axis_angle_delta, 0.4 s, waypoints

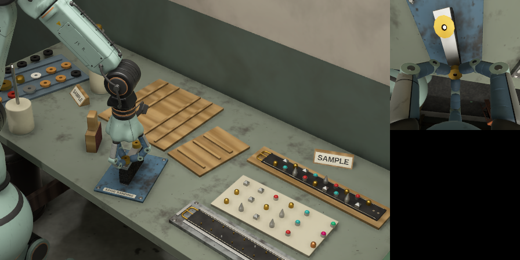R 191 -287 77, -1 1 -100, -34 -94 -1, 18, tips 0 -17 132, 16 7 133, -14 9 132. Base. Camera -756 -1235 1133, 65 49 -58, 62 -78 2

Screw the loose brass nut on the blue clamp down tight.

position: 0.0 0.0 0.0; rotation: 0.00 0.02 -1.00 7.2; gripper: 0.3; thumb: 0.0 1.1 -0.7; index: -1.7 -0.7 -1.3; middle: 1.4 -1.2 -1.2
base: 0.0 0.0 0.0
